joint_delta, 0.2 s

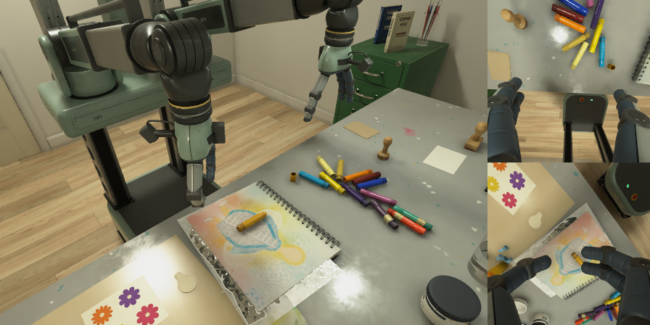R joints 1 101 210 0 -101 -141, 668 -184 895, 0 0 -100, -76 65 0, 38, tips 0 -31 131, 12 24 131, -12 24 131. L joints 4 104 185 0 -104 86, 637 207 911, 0 0 -100, 0 -100 0, 126, tips 0 75 145, 12 -74 147, -12 -74 147. Torso joints 505. Camera 1019 -376 1253, -62 50 -61, 65 76 -3

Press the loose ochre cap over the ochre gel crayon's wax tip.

R475483510500517400494t500506499i500499500m500499500
